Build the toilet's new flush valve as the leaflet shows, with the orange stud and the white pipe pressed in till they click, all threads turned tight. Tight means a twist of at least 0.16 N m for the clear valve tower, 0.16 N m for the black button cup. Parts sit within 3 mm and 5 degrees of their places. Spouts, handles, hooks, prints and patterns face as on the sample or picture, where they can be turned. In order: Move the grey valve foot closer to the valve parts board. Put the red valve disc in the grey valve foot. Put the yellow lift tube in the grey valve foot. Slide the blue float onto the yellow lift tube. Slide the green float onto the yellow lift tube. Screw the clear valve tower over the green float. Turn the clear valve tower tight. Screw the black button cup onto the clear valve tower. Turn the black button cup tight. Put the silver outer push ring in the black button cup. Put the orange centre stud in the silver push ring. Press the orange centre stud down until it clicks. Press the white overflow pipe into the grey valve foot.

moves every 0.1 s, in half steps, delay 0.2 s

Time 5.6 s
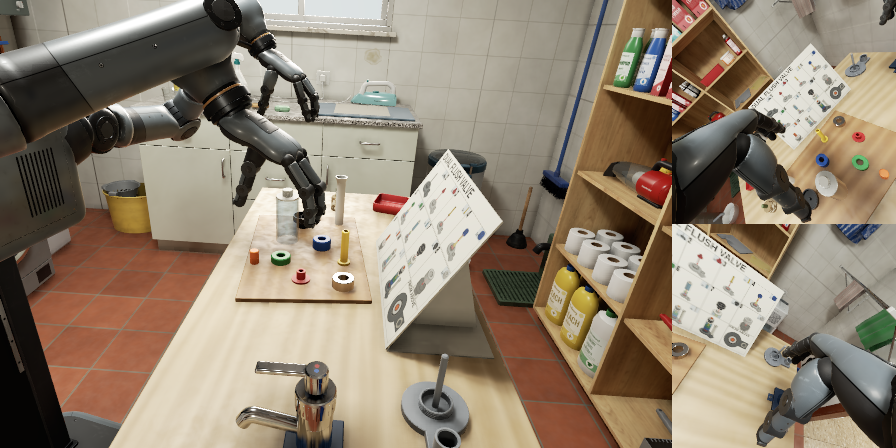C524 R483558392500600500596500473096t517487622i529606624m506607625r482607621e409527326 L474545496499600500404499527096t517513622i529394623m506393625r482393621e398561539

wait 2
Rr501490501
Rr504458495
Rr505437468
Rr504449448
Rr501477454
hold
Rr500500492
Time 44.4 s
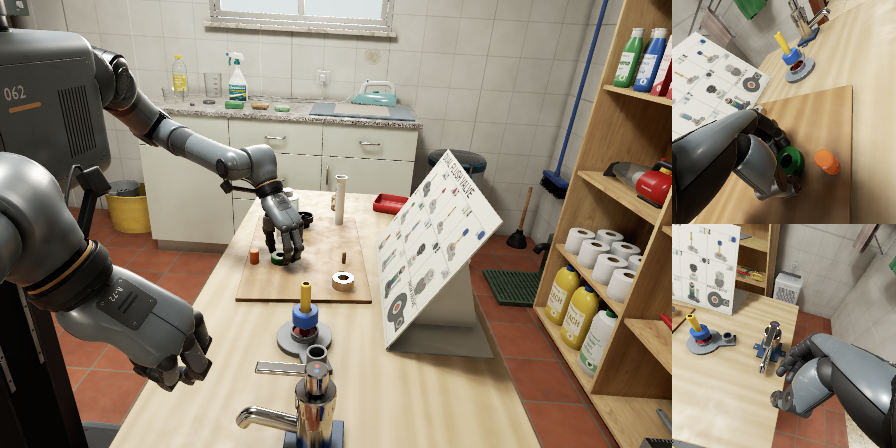C524 R460581339488592537596521480022t517528624i525566625m506566625r487540567e367496295 L474621469500600500430500571043t516485624i526426625m506426625r487460566e382565533

Lt501491499i500505499m500506499r500500498
L500498500500502500500t501483497i499508498m500509497r500500497
L500486500500506500500t501481496i499510498m500509496
L502472494500510500500t501480496i499511498m500511497r500500497
L508454471500516500500r500500497
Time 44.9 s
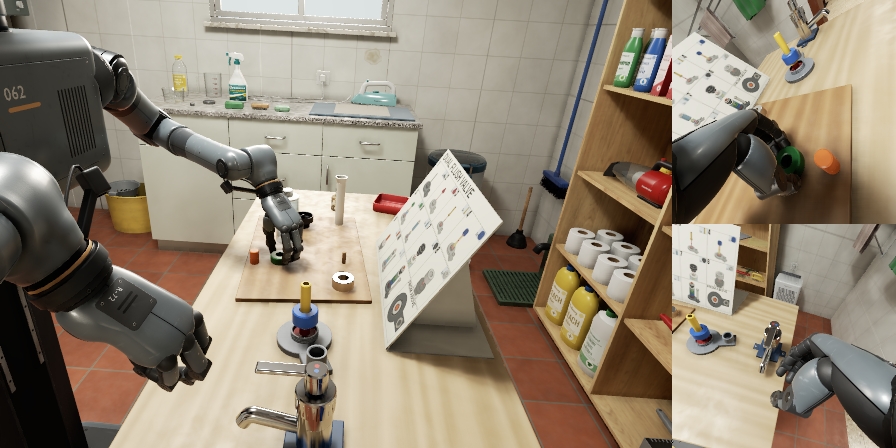C524 R460581339488592537596521480022t517528624i525566625m506566625r487540567e367496295 L474620469500600500430500572038t517483624i526427624m506428624r487460564e382564534

L514440446500520500500
L519440428500524500500m500510497r500500497
L522444417500526500500
L525448413500524500500t502482496i499509498m500509497r500499497
L525450410497524500500t502483497
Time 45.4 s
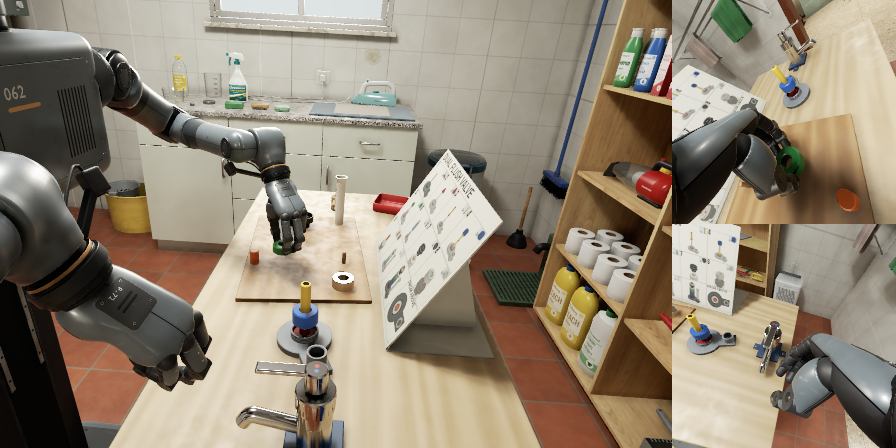C524 R460581339488592537596521480022t517528624i525566625m506566625r487540567e367496295 L477607456501600500445500583038t516483623i526428624m506429625r487460560e394562534

L525452410497524500500r500499498
L525456410500524500500t501483497m500508497r500499499
L524460407500524500500r500499499
L526462405498524499500
L526466405498524499500
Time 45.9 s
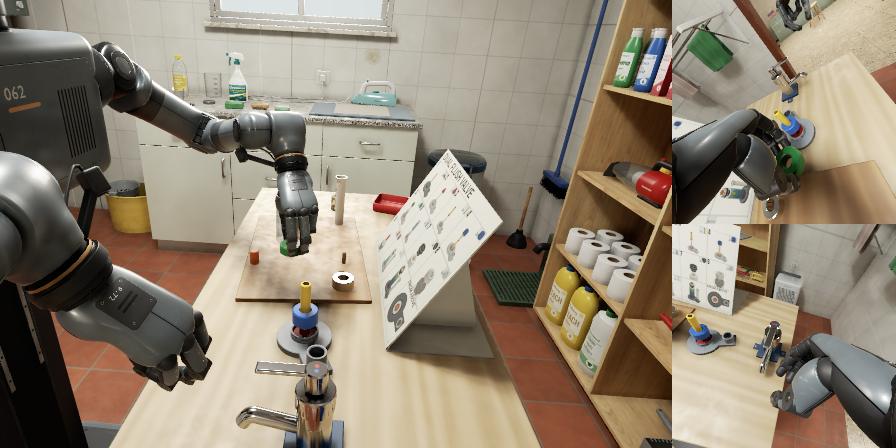C524 R460581339488592537596521480022t517528624i525566625m506566625r487540567e367496295 L484594431500600500466500594038t517483623i526428624m506429624r487458557e419565523

L526474408498524499500
L522488420500524500500t502482497m500509498
L515500437500522500500
L509510463498516499500
L504514483498510499500
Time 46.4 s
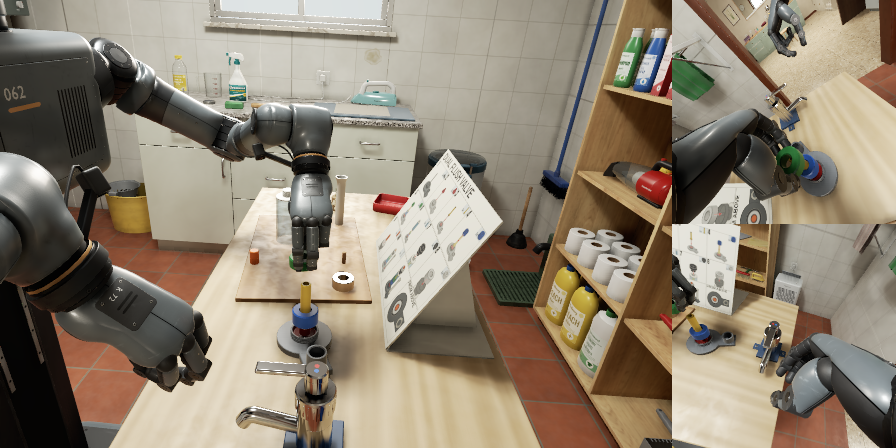C524 R460581339488592537596521480022t517528624i525566625m506566625r487540567e367496295 L490588407500600501488499599038t516483623i526428624m506429625r486458557e441563504

L502510497498506499500t501483497m500508497
L500502500498504499500t501484497i499508499
hold
hold
L503506500t501485498
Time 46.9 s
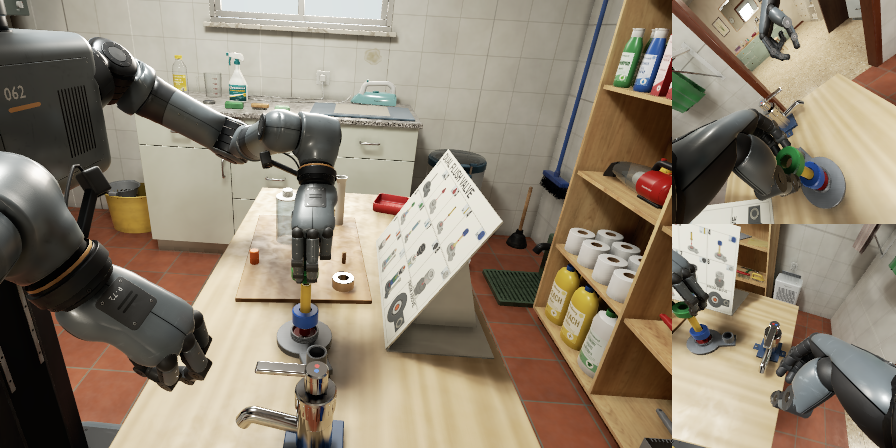C524 R460581339488592537596521480022t517528624i525566625m506566625r487540567e367496295 L491590403501600500496500600038t517483623i526428625m506429625r486458557e444563499

L504514501
L503520500t501486498m500507498
L500522500i500507499
L500530500t501486498m500506498
L500538500
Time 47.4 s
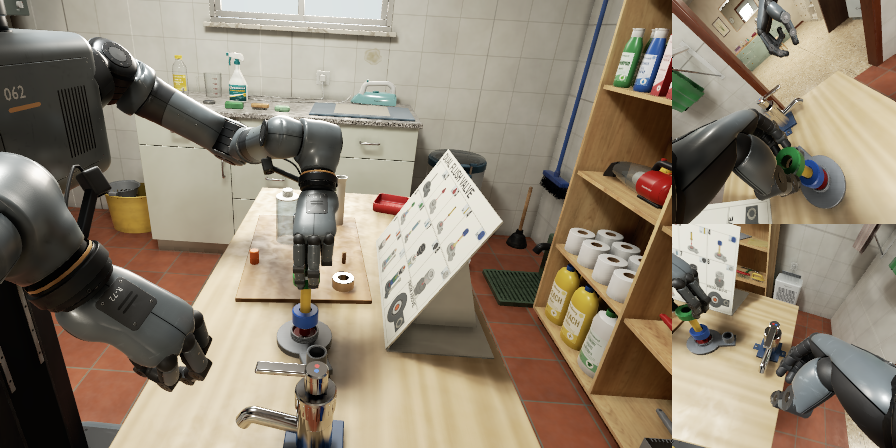C524 R460581339488592537596521480022t517528624i525566625m506566625r487540567e367496295 L492593403501600499496501600038t516483624i526428625m506429624r486458557e443564498

L500544500t501487498i500506499
L500546500t501490499i500505499m500505499
L500536500t500497500i500502500m500502500
L500522500t500501500i500499500m500499500
Lt500501500m500499500
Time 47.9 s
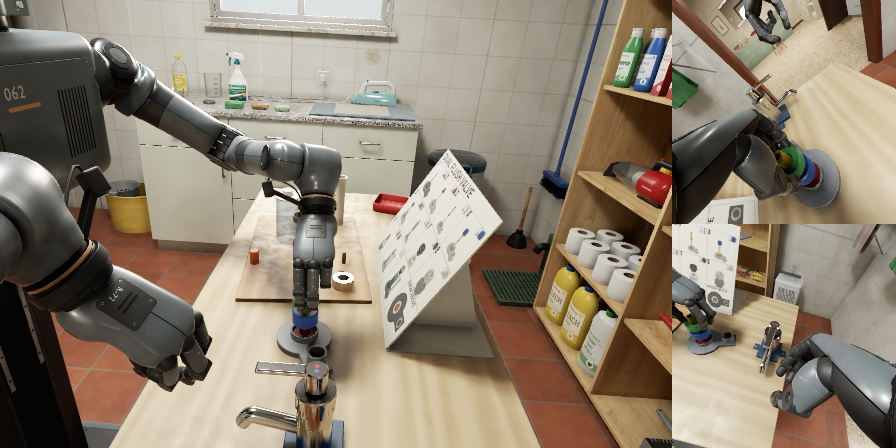C524 R460581339488592537596521480022t517528624i525566625m506566625r487540567e367496295 L492604403501600500496500600039t516484624i526428625m506429625r486458557e441568498

L500502500t500501500i500498500m500498500
Lt500502500i500497500m500498500
Lt500505500i501493500m500493500r500501502
Li501493500m500492500r500501505
Lt501501500r500501505
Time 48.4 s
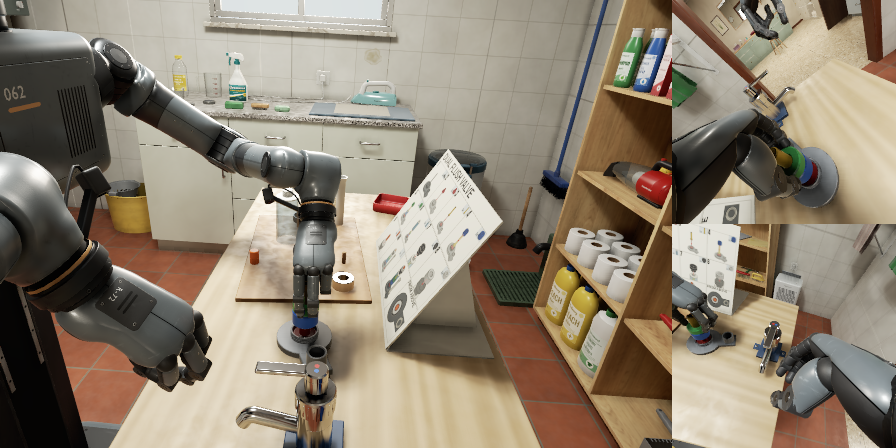C524 R460581339488592537596521480022t517528624i525566625m506566625r487540567e367496295 L492606403501600499496501600045t516486624i526425625m506426625r486458557e440568498

L499496502r500501506
L499480502r500501505
L499462502t500501500i500498500m500497500r500501504
L498436506t500507500i501492500m500492500
L497418518r500500501
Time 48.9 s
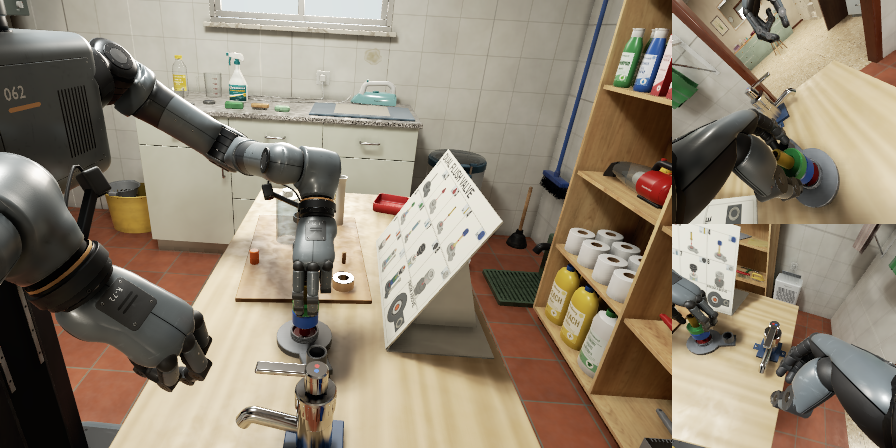C524 R460581339488592537596521480022t517528624i525566625m506566625r487540567e367496295 L492603403501600499496501600053t517488624i527419625m506419625r487460565e440568498

L493426544t500506500r500500501
L487444574500498500500
L484460592
L482470598
L482478598
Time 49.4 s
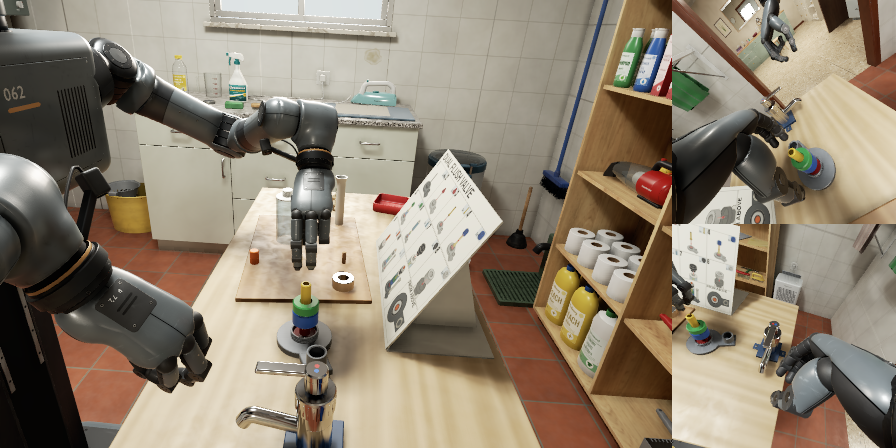C524 R460582338488592537596521480022t517528624i525566625m506566625r487540567e367496295 L490585415502600499495501600069t517496624i527411625m506411625r487460567e440562506

L482484598e447488558
L484488599
L482490600502498501500
L481494602
L481496602
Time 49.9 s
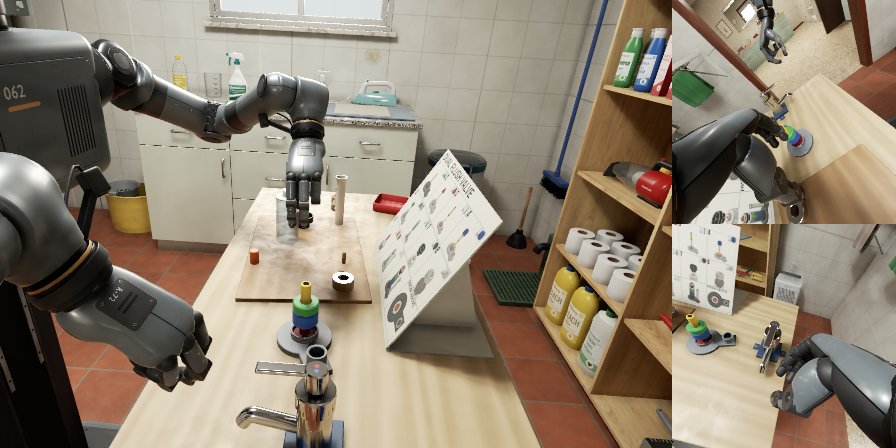C524 R460581339488592537596521480022t517528624i525566625m506566625r487540567e367496295 L485580442502600499495501600069t517496624i527411625m506411625r487460567e426558523

L484498602500500503500
L484500602
L484504602
L481508602502498501500
L482514600
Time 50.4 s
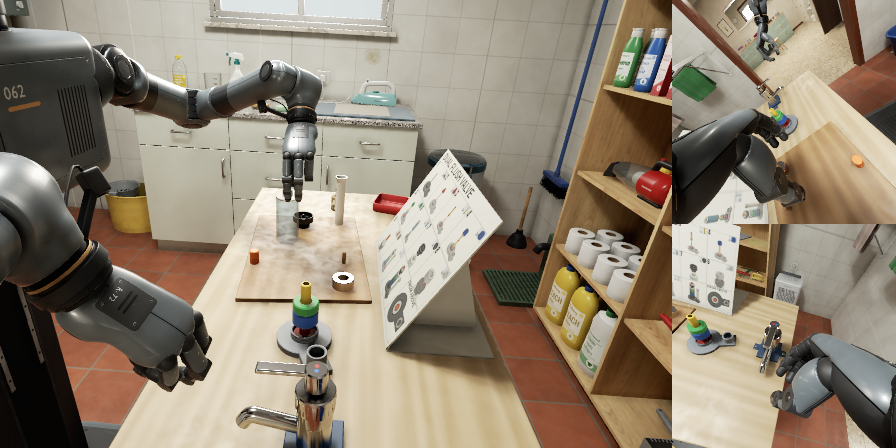C524 R460581339488592537596521480022t517528624i525566625m506566625r487540567e367496295 L480579469501600499494501600069t517496624i527411625m506411625r487460567e409553535

L483518596
L488522580
L490526559
L494524535
L497520518502498501500
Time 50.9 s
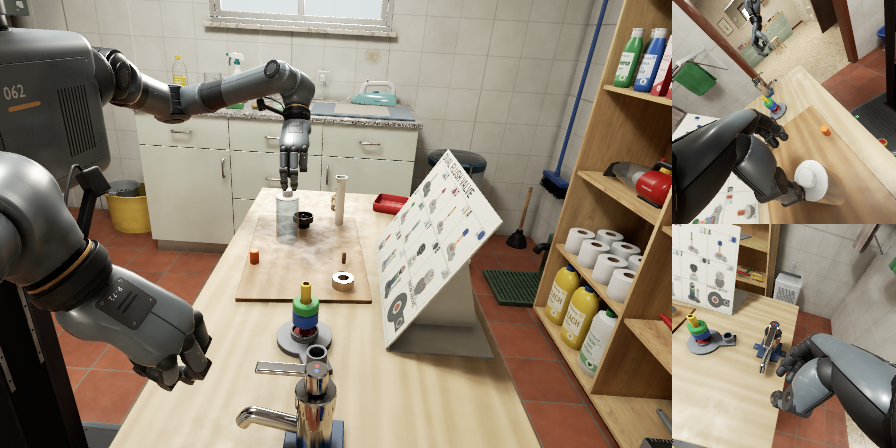C524 R459581339488592537596521480022t517528624i525566625m506566625r487540567e367496295 L476583494501600499493501600069t517496624i527411625m506411625r487460567e394551539

L498512506
L499504502500496500500
hold
hold
hold
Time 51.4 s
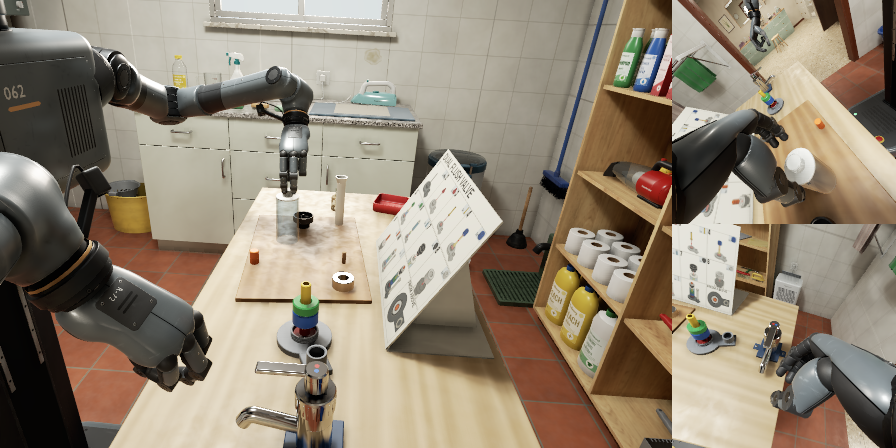C524 R460581339488592537596521480022t517528624i525566625m506566625r487540567e367496295 L476586497501600499491501600069t517496624i527411625m506411625r487460567e392552539

L498516499
L494532498500502500500
L493540500
L497538500500502500500t500498500i500501500m500503500
L500530500t500492500i499507500m500508500
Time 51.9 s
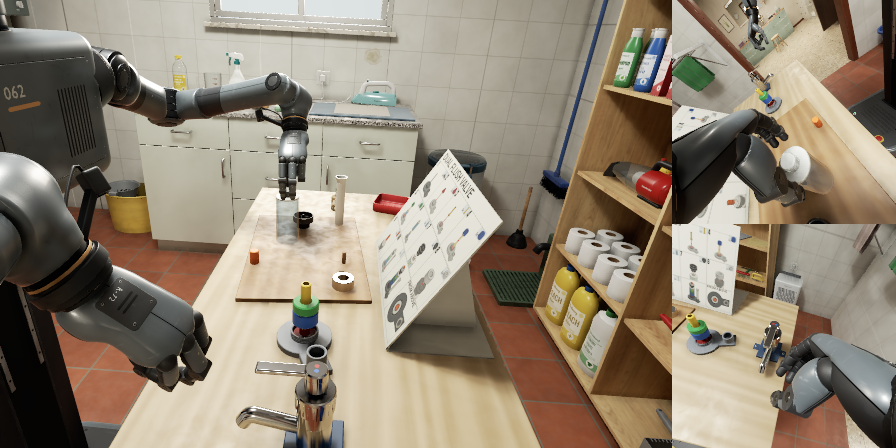C524 R460581339488592537596521480022t517528624i525566625m506566625r487540567e367496295 L475591497501600499492501600069t517496624i527411625m506411625r487460567e391553539

L502520501t500489500i499511500m500512500
L500510500t500490500i499510500m500505500
Lt500497500i500504500m500505500
Lt500494500m500504499
Lt502479497i499509499m500511497r500500497
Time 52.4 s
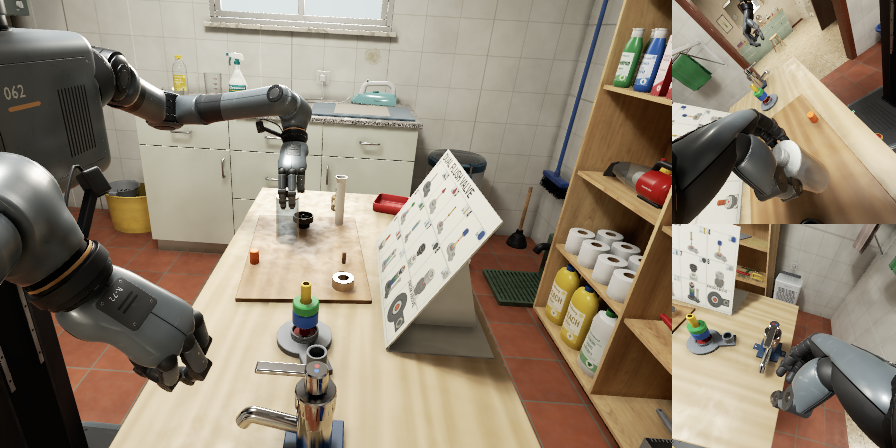C524 R460581339488592537596521480022t517528624i525566625m506566625r487540567e367496295 L475597497501600499492501600053t517489624i527419625m506419625r487460567e390555538

L502498501t503464492i499517497m500517495
L502488501500492500500t503462489i499519496m500519494r500500497
L507474497500484500500t503461489i498521496m500521494r500500497
L528464481500476500500t504464490i498519496m500520494r500500497
L551456463500468500500t503469492i499517497m500518495r500500497
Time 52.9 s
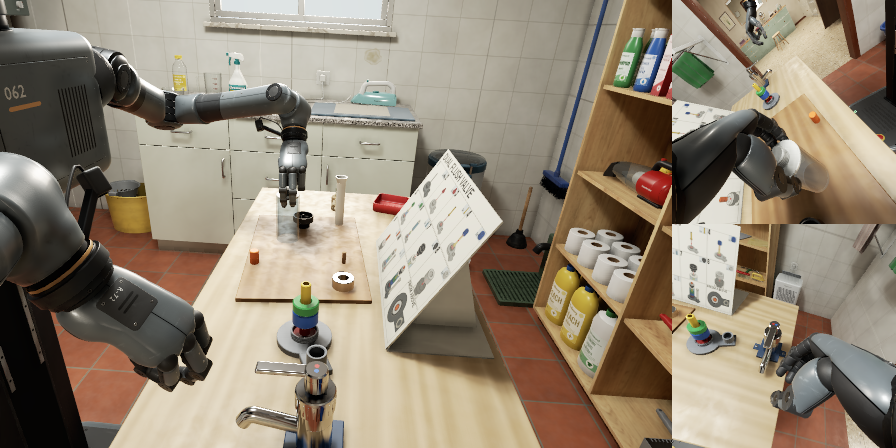C524 R460582339488592537596521480022t517528624i525566625m506566625r487540567e367496295 L475595497500600499488501599049t516486624i527420625m506421625r487460564e390555538

L556454442500464500500t503475495i499514498m500515496r500500497
L549454424501462498500t502482498i499510499m500511498
L540456413501462498500t502486498i499507499m500509498r500499497
L533458408498462499500t502489499i500506500m500508499
L530460406498462499500t501489499i500505500m500507499
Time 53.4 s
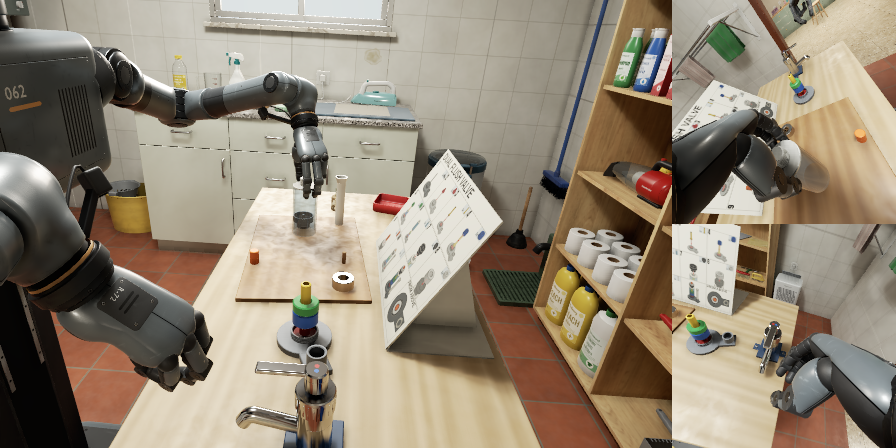C524 R460582339488592537596521480022t517528624i525566625m506566625r487540567e367496295 L487584483500600501458499591050t516487624i526421625m506421625r487460559e398553538

L528464405500462497500t501484498i499508499m500509498r500498499
L525466403500462497500t501476496i499512498m500512497
L521466402498462499500t502472495i499514498m500514496
L516466401498462499500t502471494
L515468400498462499500t502472495i499513498
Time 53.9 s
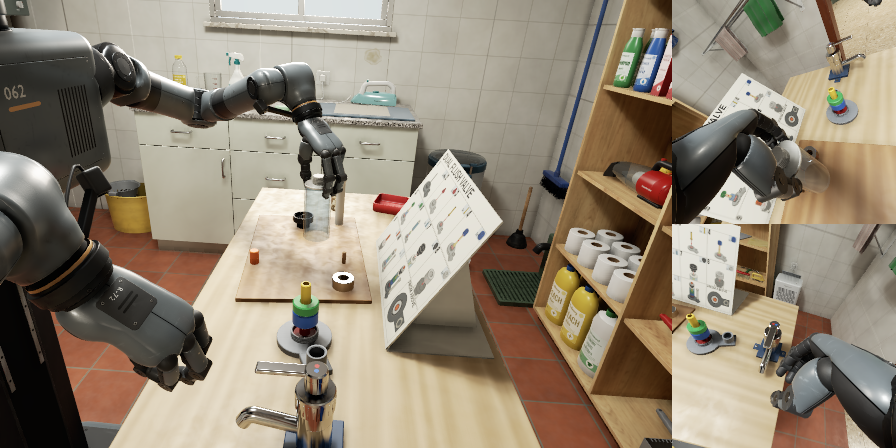C524 R460581339488592537596521480022t517528624i525566625m506566625r487540567e367496295 L495574457500600501428499570050t517488623i526421625m506422625r486457557e414552534

L513472399498462499500t502474495i499512498
L510474399498462499500
L506476399498462499500t502476496i499511498m500512497
L500480400500462500500t502478497i499510499
L493484399500462500500t502479497m500511498
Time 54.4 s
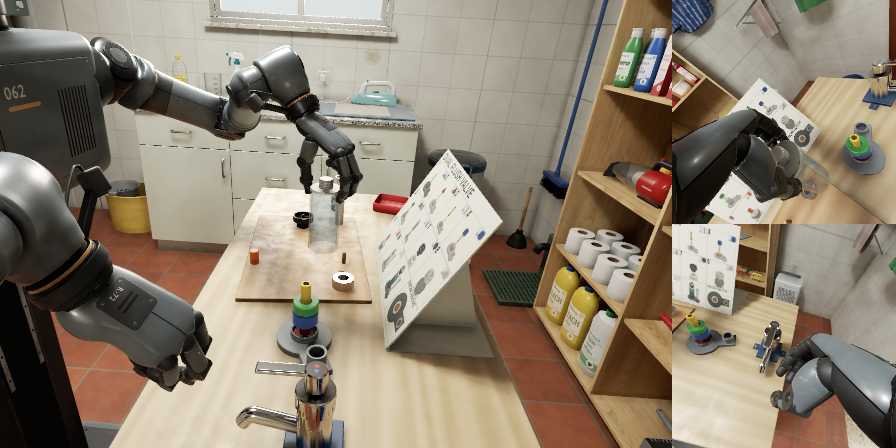C524 R460581339488592537596521480022t517528624i525566625m506566625r487540567e367496295 L499566430500600501408499540050t516487623i526421625m506422625r486457557e437554517

L487490405500462500500
L478502423500464500500i499510499
L474510447498468499500t502480497
L475512473498476499500e509502463
L481510489500484500500e506494485
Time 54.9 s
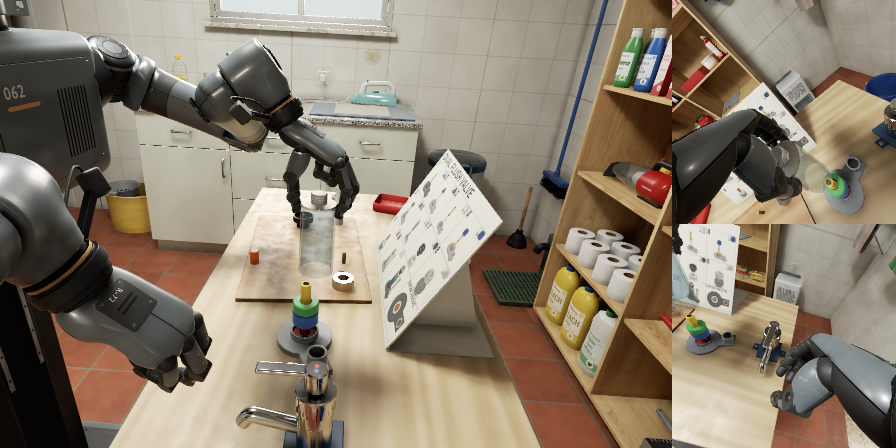C524 R460582338488592537596521480022t517528624i525566625m506566625r487540567e367496295 L495564405499600501400499505050t517488623i526421625m506422625r486457557e453553490

L490506497500490500500t501479497m500511497e505490496
Le505488503
R500500500 L500500500500498500500t501478497m500512497
hold
hold
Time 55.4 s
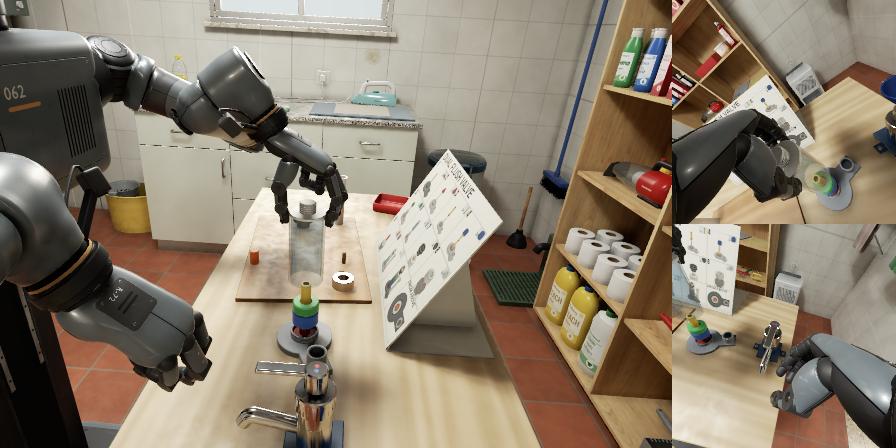C524 R460582339488592537596521480022t517528624i525566625m506566625r487540567e367496295 L492566403500600501400500493050t517488623i526421625m506422625r486457557e455552485

hold
L500516503503500500500e503488510
L500534503506500499500e504480518
L500548503e498496513
L500556503e492512511
L499556502
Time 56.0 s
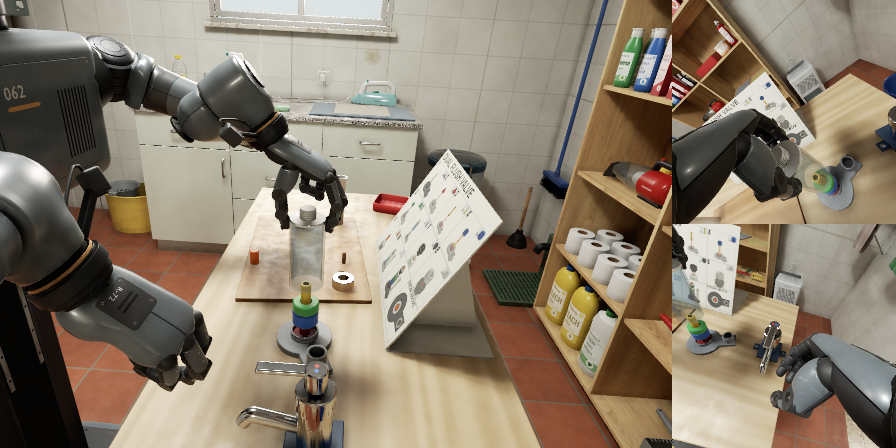C524 R460581339488592537596521480022t517528624i525566625m506566625r487540567e367496295 L492570403500600503400500493050t516488624i526421625m506422625r486457557e455550486

L500552500
L498556499
L498562499
L500552500
L499538502t502477497i499511499
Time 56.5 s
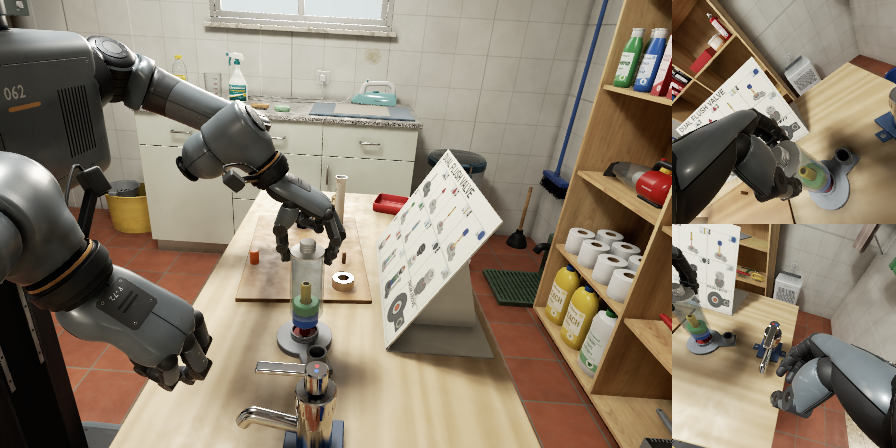C524 R460581339488592537596521480022t517528624i525566625m506566625r487540567e367496295 L492585403500600503400500493050t516488624i526421625m506422625r486457557e452554489

L499526502
L498520499
L498512499
L498510499
hold
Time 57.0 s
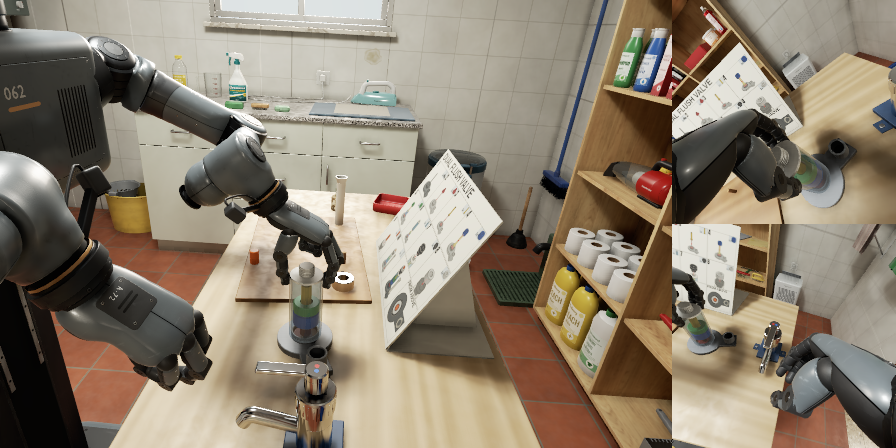C524 R460581339488592537596521480022t517528624i525566625m506566625r487540567e367496295 L492595403500600503400501493050t516488624i526421625m506422625r486457557e450558490

hold
L498508499502516501500t503478497
L498510499502538501500e498482533
L498510499502564501500e494472557
L497510500502588501500e486466571
L497510500502600501500e485460570
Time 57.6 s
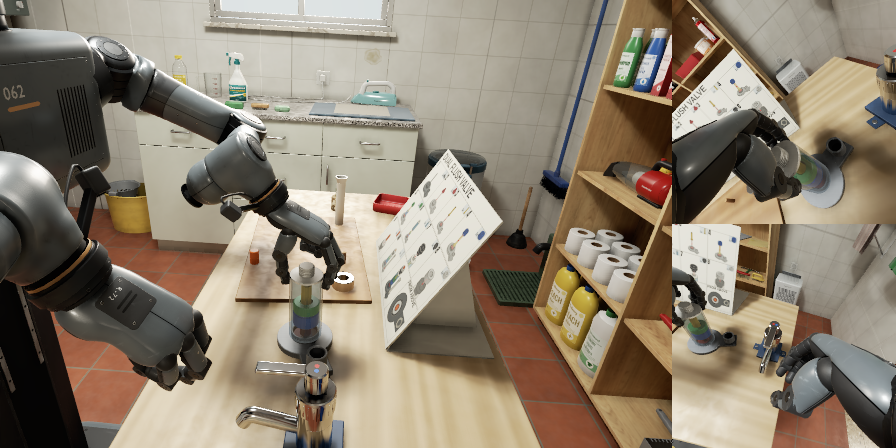C524 R459581339488592537596521480022t517528624i525566625m506566625r487540567e367496295 L492595403501600504400501506050t516488624i526421625m506422625r486457557e450556493

L496510499500602500500e488452558
L497510500499598502500e497448539
L497510500500596503500
L497510500502592501500
L498510503502588501500
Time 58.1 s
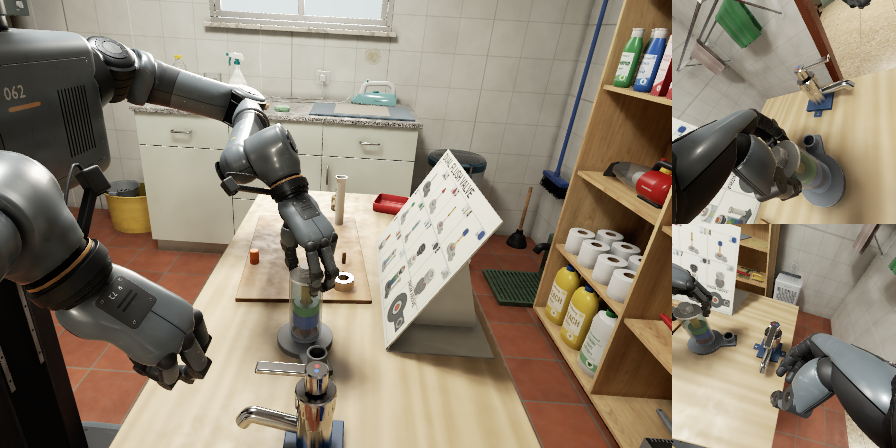C524 R459581339488592537596521480022t517528624i525566625m506566625r487540567e367496295 L492595403504600502441500581050t516488624i526421625m506422625r486457557e448544508

L498510503500588503500
L499510502500590503500t503477496
L499510502500594503500
L499510502502598501500
L499510502502600501500
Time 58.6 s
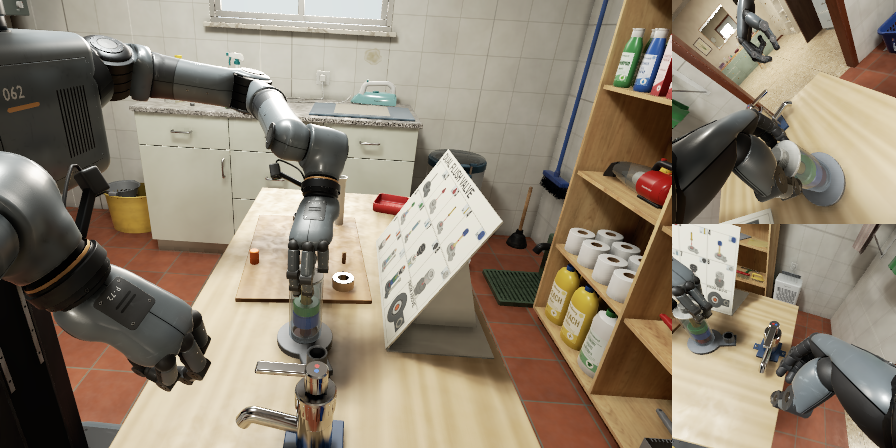C524 R459581339488592537596521480022t517528624i525566625m506566625r487540567e367496295 L492595403504600499522500598050t517488624i526421625m506422625r486457557e453536503

L499508502502602501500
L499508502502602501500
L500510503502602501500e515488396
L502510501503602500500e506482401
L500510500503602500500e501474410
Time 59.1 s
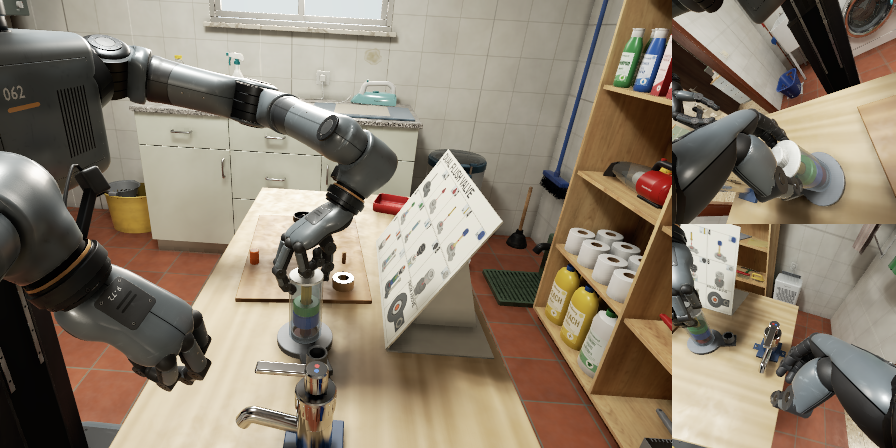C524 R459581339488592537596521480022t517528624i525566625m506566625r487540567e367496295 L492595403501600496591500540050t517488623i526421625m506422625r486457557e460538480

L500510500503600500500t501487499i500506499m500506499e500456417
L502510501503600500500t500499500i500501500m500501500e496450433
L502508501500588500500t500501500i500499500m500499500e496460453
L502502501500558500500t500501500i500499500m500498500e498476479
L502498501500530500500t499501500i500498500m500498500
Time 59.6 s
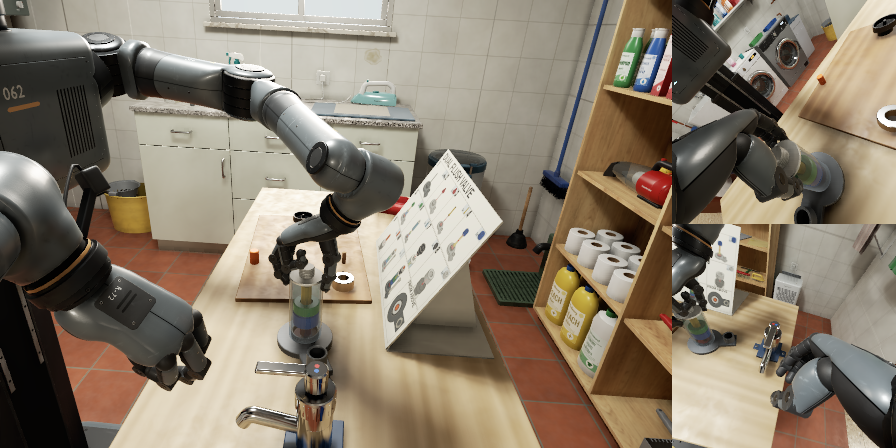C524 R459581339488592537596521480022t517528624i525566625m506566625r487540567e367496295 L492596404498600497586500450051t518488623i527420625m506422625r486457557e461528457

L502496501500514500500t499502500i500498500m500497500
Lt499507500i501493500m500491500r500501503
Lt500505500m500490500r500502506
L498500499t500503500m500494500r500503507
Lm500499500r500501506
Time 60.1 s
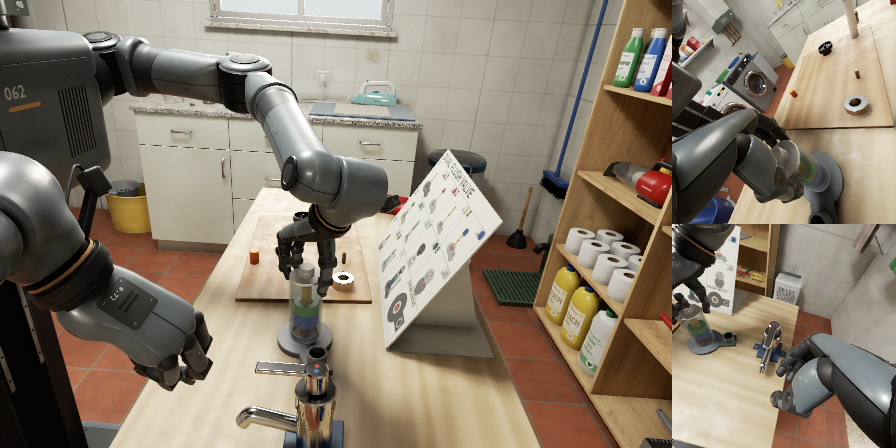C524 R460581339488592537596521480022t517528624i525566625m506566625r487540567e367496295 L492596404497600497568500427059t517492624i527416625m506416625r486457557e461525454

L500500500500498500500r500500504
L500500500500484500500m500501500
L500498500500466500500
L500498500500438500500r500500501
L502500501500412500500e505500538
